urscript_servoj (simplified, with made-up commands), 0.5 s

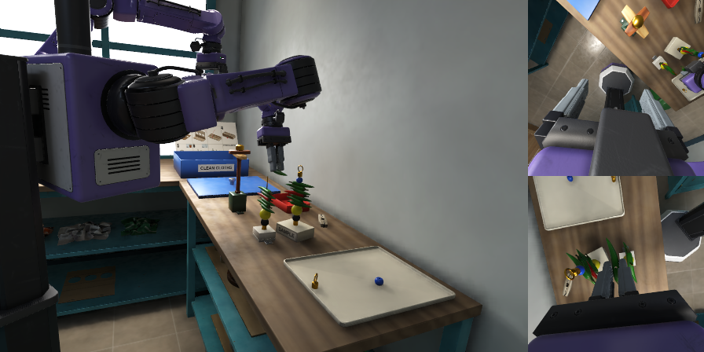R joints 107 27 69 80 -31 -128 35, 533 -189 229, -19 -33 -92, -86 51 0, 14. L joints 153 3 31 72 17 -103 61, 523 93 443, 0 0 -100, 0 -100 0, 94. Torso joints 767. Base. Camera -279 -709 426, 80 56 -23, 58 -81 6
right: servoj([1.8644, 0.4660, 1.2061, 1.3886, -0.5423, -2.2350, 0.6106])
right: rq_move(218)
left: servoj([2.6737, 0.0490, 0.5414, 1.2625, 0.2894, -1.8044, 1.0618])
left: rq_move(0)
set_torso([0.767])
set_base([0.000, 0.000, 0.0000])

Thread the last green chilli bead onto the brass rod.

right: servoj([1.8606, 0.4494, 1.2156, 1.3729, -0.5397, -2.2351, 0.6136])
right: rq_move(232)
left: servoj([2.6720, 0.0494, 0.5411, 1.2612, 0.2892, -1.8041, 1.0609])
